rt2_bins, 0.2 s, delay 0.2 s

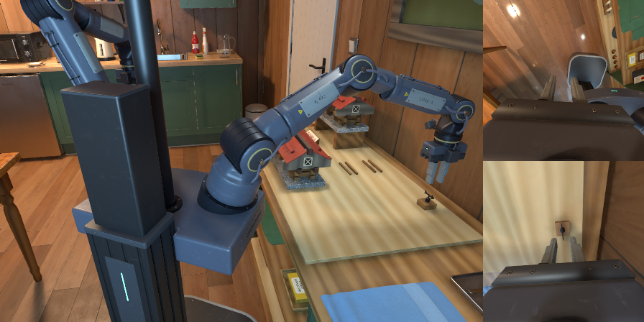R 390 -695 114, 0 1 -100, 50 -87 -1, 25. L 316 326 283, 0 0 -100, 0 -100 0, 29. Base. Camera -627 -457 610, 83 33 -44, 36 -93 -1

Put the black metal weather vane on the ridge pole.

0 128 128 122 128 128 128 197 128 128 128 128 128 128 188 128 128 128
